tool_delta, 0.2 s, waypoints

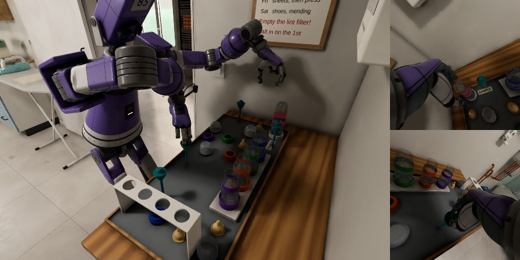R -48 450 656, 0 100 0, 21 0 -98, 11, tips 16 35 123, 24 62 125, 6 61 124, -10 40 64. L 313 303 868, 0 100 0, -92 0 39, 54, tips 15 -12 124, 24 -81 126, 6 -81 126, -10 -40 66. Base. Camera 1477, -1 53 85, 100 2 0

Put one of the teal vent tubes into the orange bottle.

R507507474500500500489t501513495i498492497m500493497r500500498 L500500500t500500500i500500500m500500500r500500500 B500500500
